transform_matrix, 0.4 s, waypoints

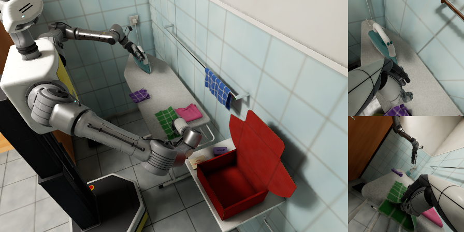R 572 -80 53, -1 47 -88, 0 88 47, 0, tips 17 43 134, 24 59 135, 6 59 135, -11 59 132. L 571 483 232, 35 -71 -61, -35 -70 62, 26, tips 15 -30 134, 25 -71 136, 7 -72 135, -11 -72 131. Base. Camera 283 -881 999, 24 67 -70, 92 -39 -6
right matrix: -1.000 -0.005 -0.005 0.572 -0.007 0.884 0.468 -0.080 0.002 0.468 -0.884 0.053; gripper: 0.000; thumb: 0.017 0.043 0.134; index: 0.024 0.059 0.135; middle: 0.006 0.059 0.135; ring: -0.011 0.059 0.132
left matrix: 0.869 -0.350 0.350 0.571 0.002 -0.705 -0.709 0.483 0.495 0.617 -0.612 0.232; gripper: 0.026; thumb: 0.015 -0.030 0.134; index: 0.025 -0.071 0.136; middle: 0.007 -0.072 0.135; ring: -0.011 -0.072 0.131
base: 0.000 0.000 0.000

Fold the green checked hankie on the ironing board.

right matrix: -1.000 0.020 0.010 0.572 0.023 0.878 0.478 -0.087 0.001 0.478 -0.878 0.050; gripper: 0.012; thumb: 0.016 0.036 0.135; index: 0.025 0.064 0.136; middle: 0.006 0.065 0.136; ring: -0.011 0.065 0.132
left index: 0.025 -0.072 0.136
